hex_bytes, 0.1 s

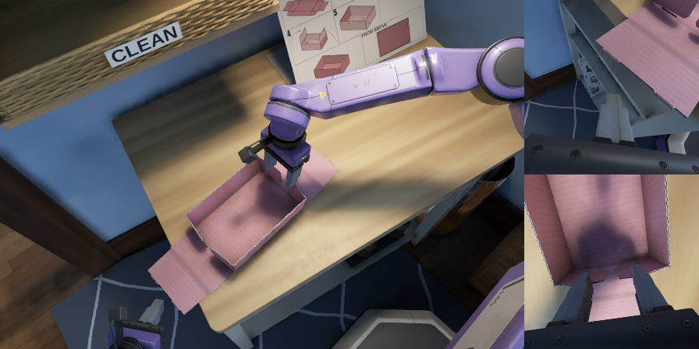R 1 764 419, -8 99 -7, -69 -1 72, 53. L -270 870 155, 13 67 73, 98 0 -18, 0. Base. Camera 1618, -5 88 48, 100 5 0

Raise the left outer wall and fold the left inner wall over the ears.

8008008008008008006C3800800800800800800FFF800800800
